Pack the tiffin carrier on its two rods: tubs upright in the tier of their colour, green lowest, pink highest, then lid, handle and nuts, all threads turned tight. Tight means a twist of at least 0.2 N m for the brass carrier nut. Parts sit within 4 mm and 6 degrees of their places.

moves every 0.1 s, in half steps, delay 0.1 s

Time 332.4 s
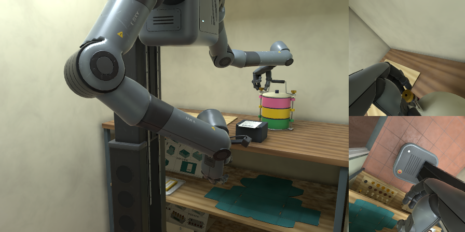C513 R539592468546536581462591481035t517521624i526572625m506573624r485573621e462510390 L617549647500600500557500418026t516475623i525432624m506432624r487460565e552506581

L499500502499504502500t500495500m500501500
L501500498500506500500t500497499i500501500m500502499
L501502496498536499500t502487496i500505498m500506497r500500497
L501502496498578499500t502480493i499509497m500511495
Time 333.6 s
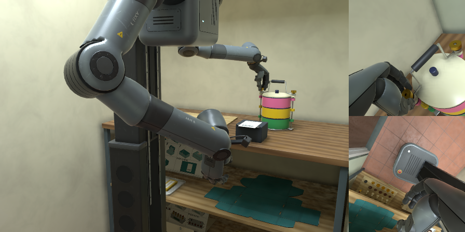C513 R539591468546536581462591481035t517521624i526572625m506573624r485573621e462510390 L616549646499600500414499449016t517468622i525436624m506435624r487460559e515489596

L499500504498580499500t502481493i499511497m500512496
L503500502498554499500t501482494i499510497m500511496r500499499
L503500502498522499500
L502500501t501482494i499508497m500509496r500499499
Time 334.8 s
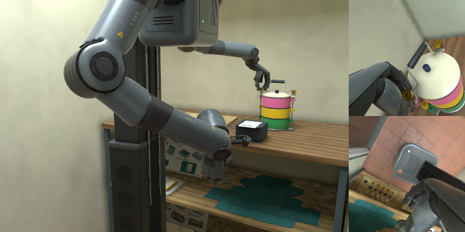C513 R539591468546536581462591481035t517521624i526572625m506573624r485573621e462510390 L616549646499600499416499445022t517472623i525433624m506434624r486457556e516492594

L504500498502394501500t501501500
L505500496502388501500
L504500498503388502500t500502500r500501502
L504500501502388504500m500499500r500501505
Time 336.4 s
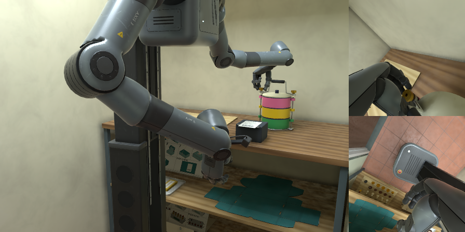C513 R539592468546536581462591481035t517521624i526572625m506573624r485573621e462510390 L617549647500600500557500418021t516471624i525434624m506434624r487460567e552506581

L501500498497512501500t501500500i500499500m500499500
L502502497497550501500t501489497i500504499m500505498r500500499
L501502496498590499500t502478492i499510497m500510496r500500497e397504524
L496500495499608497500
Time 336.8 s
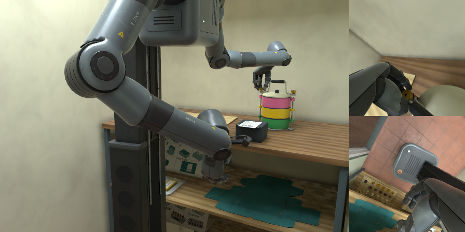C513 R539592468546536581462591481035t517521624i526572625m506573624r485573621e462510390 L617549646499600499523500403017t517468623i525435624m506434624r487460566e541507584

L495502497499610497500t502479492i499510497m500512496r500500497
L496502499497610498500t503478491i499512496m500513495r500500497e402462528
L494502501497610498500t503475490i499513496m500514494r500500497
L496502502498606496500t503476490r500500497
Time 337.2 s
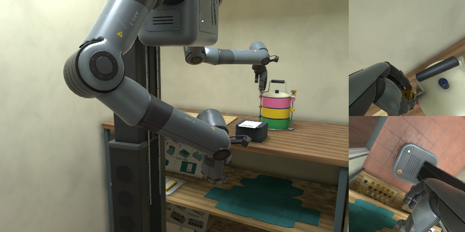C513 R539591468546536581462591481035t517521624i526572625m506573624r485573621e462510390 L617549646499600500442499418016t517467623i525435624m506434624r487460562e520500590

L495500504498602496500t502477491m500513495r500500497
L497500505498594499500t502478491i499512496
L499502504498586499500t502479492i499511497m500512496r500499498
L502500504498574499500t502480492r500499498
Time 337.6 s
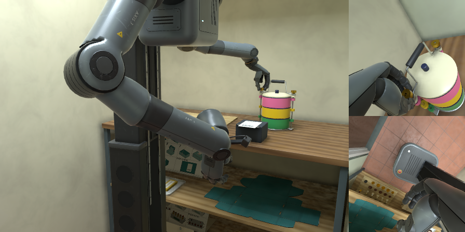C513 R539591468546536581462591481035t517521624i526572625m506573624r485573621e462510390 L616549646499600500401500484016t517467623i525435624m506434624r487459558e517486598

L503500502498544499500i499510497m500511496
L503500502t502480493r500499499
Lt502480493i499509498m500509497
Li499508498r500499499
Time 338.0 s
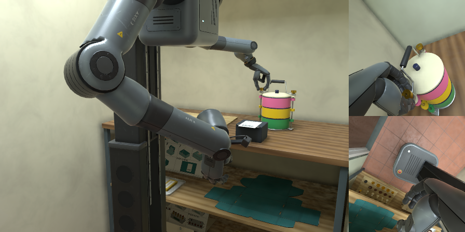C513 R539591468546536581462591481035t517521624i526572625m506573624r485573621e462510390 L616549646500600500400500497016t517468623i525436624m506435624r487458557e520485599

L503500502500496500500t501486496i500506498m500506498
L503500502500482500500t500496499i500502499m500502499
L502502504499464502500t500501500i500499500m500499500r500501501e484512492
L501502503499440502500i500498500e480538477
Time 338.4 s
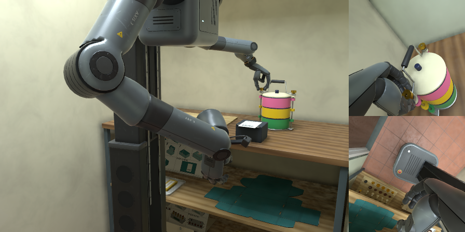C513 R539591468546536581462591481035t517521624i526572625m506573624r485573621e462510390 L617549646499600500401499483019t517470623i525435624m506435624r486458556e518486598

L500502500500424500500t500501500i500498500m500498500
L501502498502412501500t500501500i500498500m500497500e498560464
L502502497502400501500
L505500496502390501500m500499500
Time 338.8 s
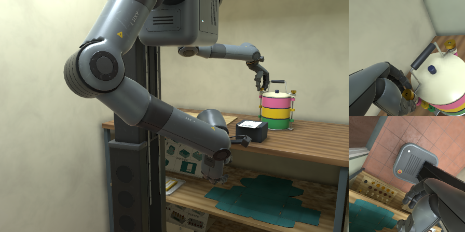C513 R538592468546536581462591481035t517521624i526572625m506573624r485573621e462510390 L616549646500600499432499426023t517472623i525432624m506432624r487458557e518498591

L507498497503388502500m500501500
L506500499502386504500
L502500501502386504500t500502500i500501500r500500502e608524472
L502500501502394504500
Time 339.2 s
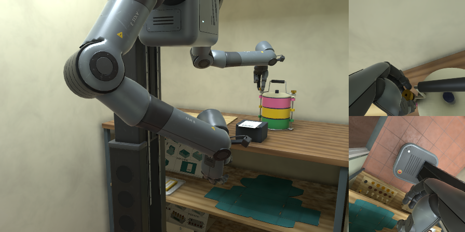C513 R539591468546536581462591481035t517521624i526572625m506573624r485573621e462510390 L617549647501600499521499402024t517473623i525432624m506433624r487458558e537508584

L501498503502408504500t500502500r500501502
L499498502501432503500r500501502
L498498499501466503500t500501500r500501502
Lm500499500r500500502
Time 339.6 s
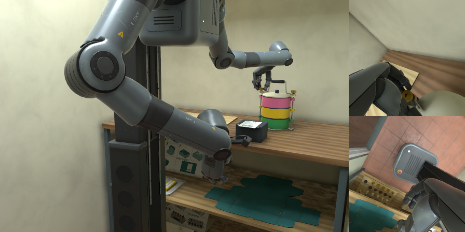C513 R539592468546536581462591481035t517521624i526572625m506573624r485573621e462510390 L617549647500600499557500418025t517474623i525433624m506433624r487460561e553507580

hold
L500500500500500500500r500500501
hold
Lt500496500i500504500m500504500r500500505
